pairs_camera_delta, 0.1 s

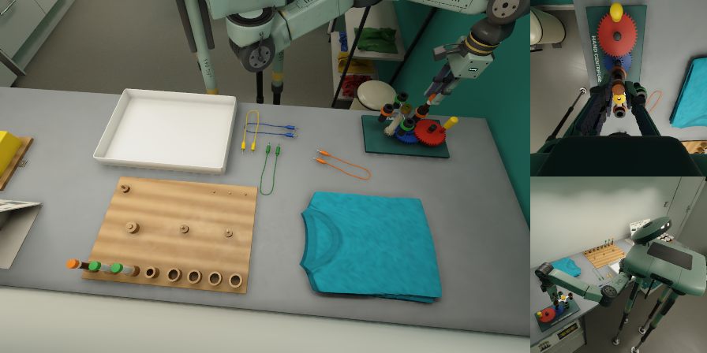R 486 -231 691, -1 45 89, -11 88 -45, 19. Base. Camera 720, 0 -44 -90

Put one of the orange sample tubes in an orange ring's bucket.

position x=+0 y=+3 z=+5 grip=-4 | base forward=+0 left=+0 turn_left=+0.0
